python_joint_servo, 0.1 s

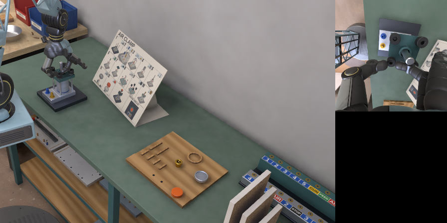R joints -31 14 6 137 -1 29 23, 403 276 163, 0 -1 -100, 97 26 0, 17, tips 0 -21 159, 30 116 165, 0 19 161, -30 119 162. Torso joints 567. Camera -99 -1224 1187, 48 63 -61, 84 -54 10
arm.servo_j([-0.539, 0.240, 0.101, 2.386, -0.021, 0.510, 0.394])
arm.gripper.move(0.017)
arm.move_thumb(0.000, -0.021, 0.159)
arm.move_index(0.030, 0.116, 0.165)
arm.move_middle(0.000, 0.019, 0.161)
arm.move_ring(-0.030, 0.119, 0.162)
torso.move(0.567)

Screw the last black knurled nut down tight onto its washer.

arm.servo_j([-0.597, 0.240, 0.032, 2.385, 0.028, 0.513, 0.676])
arm.gripper.move(0.002)
arm.move_thumb(0.000, 0.002, 0.143)
arm.move_index(0.030, 0.111, 0.169)
arm.move_middle(0.000, -0.017, 0.134)
arm.move_ring(-0.030, 0.111, 0.168)
